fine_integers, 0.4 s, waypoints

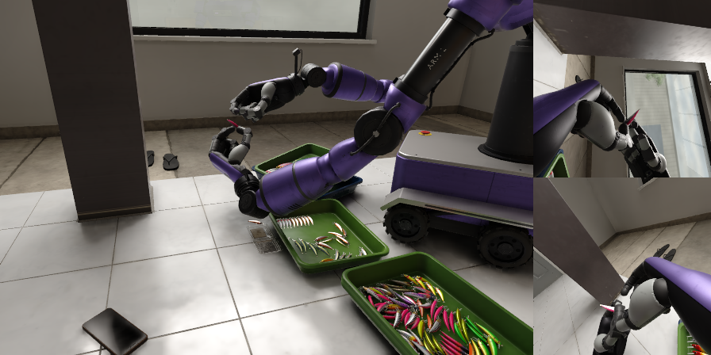R 916 185 331, 14 87 -47, 97 -21 -12, 15, tips 29 53 196, 30 112 198, 11 76 130, -17 71 115, -37 68 104. L 917 216 285, 14 -76 64, -99 -5 16, 0, tips 29 -63 196, 31 -97 198, 11 -77 116, -17 -73 103, -38 -71 94. Camera 237 1314 625, 41 -82 -39, -89 -46 2
91553,18547,33146,-17722,-13266,-9465,1487,2911,5279,19577,2994,11159,19810,1052,7613,12985,-1703,7062,11548,-3720,6817,10449,91717,21570,28529,8013,-5388,14409,0,2922,-6348,19566,3133,-9686,19781,1130,-7683,11601,-1721,-7255,10334,-3788,-7103,9383

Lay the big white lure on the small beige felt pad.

90807,12850,36249,-17595,-13349,-9394,1460,2918,5291,19575,2980,11084,19788,1031,7660,13038,-1711,7062,11567,-3665,6829,10374,91517,23599,27159,9575,-6976,14191,42,3022,-6748,19466,3233,-9286,19681,1131,-7804,11359,-1829,-7385,10031,-3707,-7114,9224
